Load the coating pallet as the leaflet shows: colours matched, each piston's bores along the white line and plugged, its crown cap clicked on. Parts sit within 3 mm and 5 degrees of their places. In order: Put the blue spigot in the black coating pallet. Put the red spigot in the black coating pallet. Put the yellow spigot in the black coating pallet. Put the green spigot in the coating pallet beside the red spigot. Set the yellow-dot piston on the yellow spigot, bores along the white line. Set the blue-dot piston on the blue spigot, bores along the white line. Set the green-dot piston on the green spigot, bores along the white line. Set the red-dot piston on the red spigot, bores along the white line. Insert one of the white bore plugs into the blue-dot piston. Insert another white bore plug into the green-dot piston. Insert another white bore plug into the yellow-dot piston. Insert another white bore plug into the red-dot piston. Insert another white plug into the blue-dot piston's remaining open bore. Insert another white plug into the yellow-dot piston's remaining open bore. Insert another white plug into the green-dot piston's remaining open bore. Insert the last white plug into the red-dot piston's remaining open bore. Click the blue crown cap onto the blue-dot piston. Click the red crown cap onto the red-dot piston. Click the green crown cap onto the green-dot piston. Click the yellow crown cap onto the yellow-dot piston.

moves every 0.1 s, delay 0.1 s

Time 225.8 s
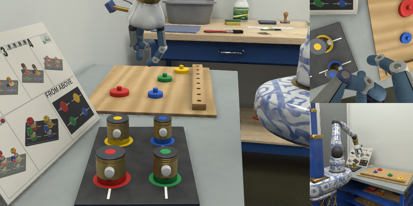C521 R490558477489597520575495566031t500529602i518510647m481511646e568462449

R509510561493512498500
R509512560493512498500
R509515560494511498500
R508520559494511498500
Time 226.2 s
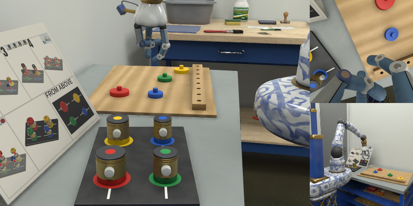C521 R493562502494599511585499552031t500529602i518510647m481511646e561463461

R507523556494511498500
R507528549495510498500
R506532541496508499500
R504531525497506499500
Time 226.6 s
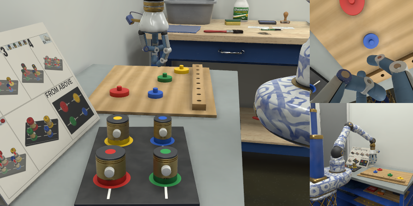C521 R497572525499600503592500538031t500529602i518510647m481511646e549470474

R503526513499504500500
R501515504500502500500
hold
hold
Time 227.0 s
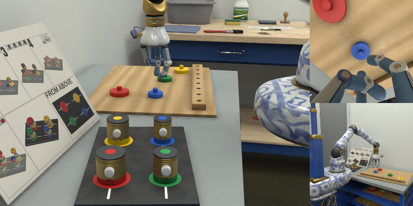C521 R498583532501600500595500532031t500529602i518510647m481511646e543477481

hold
hold
R500506500t500487521i497499499m504498500
R499513499t500455542i501501499m499500500
R499517499500500501500t500461535
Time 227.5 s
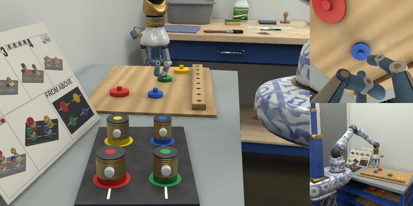C521 R498584532500600500595500532029t500526608i517510647m482510646e543477481

R500515499t500468520
R501509500t500484507
hold
hold
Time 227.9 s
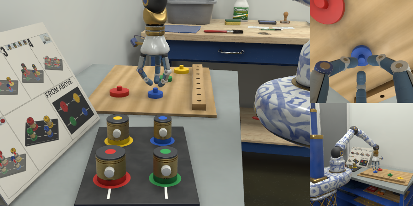C521 R498590532500600500595500532025t500482645i519511646m481511646e541480482

hold
R500500500t500499500
R500502500
R500504500
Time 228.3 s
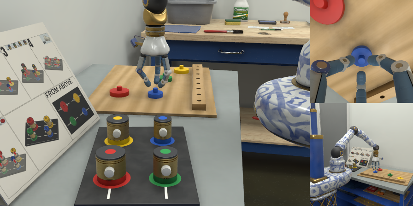C521 R498590532500600500595500532028t500478646i519511646m481511646e541480482

R500505500500501499500
R500505500
R500505500500500500500
R501506500
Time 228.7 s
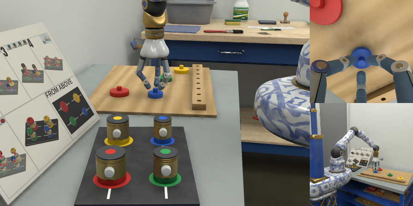C521 R498592532500600500595500532028t500478646i519511646m481511646e540481482

R501506500
R500505500
hold
R500501500
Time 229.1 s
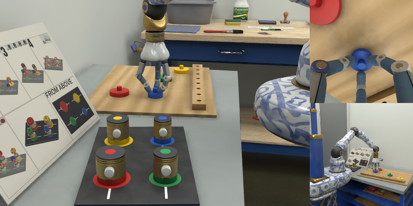C521 R498594532500600500595500532028t500478646i519511646m481511646e539482483

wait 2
Rt500502500i498499500m502499500
Rt500504500i496498500m504498500
Rt500504500
Rt500504500i496498500m504498500
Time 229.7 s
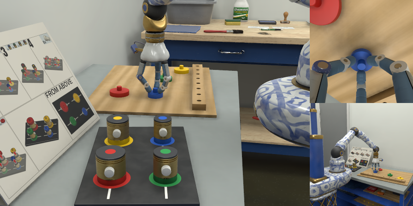C521 R498595532500600500595500532023t500481646i517510646m483510646e539482483

Rt500504500i496498500m504498500
Rt500504500i496498500m504498500
Rt500504500i496498500m504498500
Rt500502500i501500500m501500500
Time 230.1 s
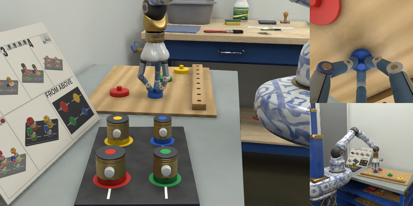C521 R498595532500600500595500532014t500485646i513508647m487508647e539482483

Rt500504498i494497497m506497497
Rt500509496i488493493m512493493
Rt500512494i483490490m516490490
hold
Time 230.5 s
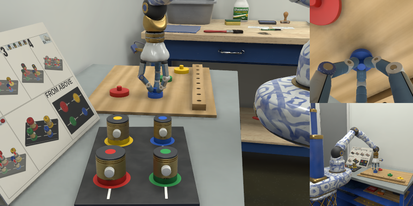C521 R498595532500600500595500532011t500487646i512507646m488507646e539482483

Rt500511494i485492491
hold
hold
R500489500
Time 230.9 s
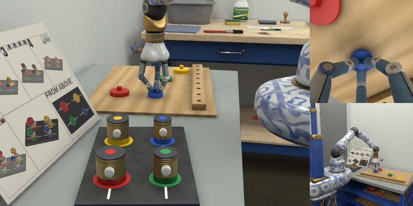C521 R498595532500600500595500532011t500487646i511506646m489507646e539482483

R500478498500498500500
R501468489500494500500
R501465477500490500500
R502470461500488500500
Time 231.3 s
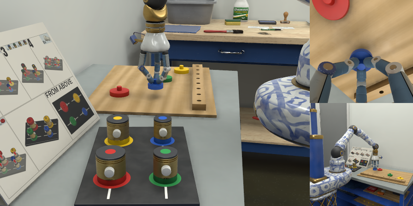C521 R498585529500600500593500537011t500487646i511506646m489507646e542478480

R503479449500486499500
R503486442500486499500
R503490440499486499500
R503492440499487499500
